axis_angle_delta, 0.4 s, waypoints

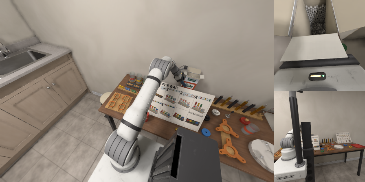R -178 -699 158, -75 0 -66, 0 100 0, 51. Base. Head -66 47. Camera -44 77 757, 28 -62 -73, -91 -41 0

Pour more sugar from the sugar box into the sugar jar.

position: -2.3 -1.2 -5.3; rotation: -0.04 1.00 0.09 0.7; gripper: 4.6
base: 0.0 0.0 0.0
head: 0.1 0.0
